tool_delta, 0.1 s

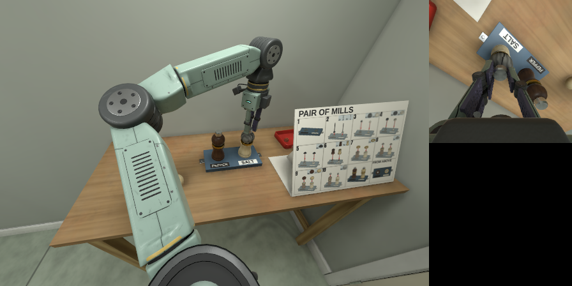R 133 317 450, 0 100 0, -65 0 -76, 24. Base. Head -9 41. Camera 1339, 0 66 75, 100 0 0

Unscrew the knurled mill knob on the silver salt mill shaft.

R501500500500500444492 B500500500 E500500
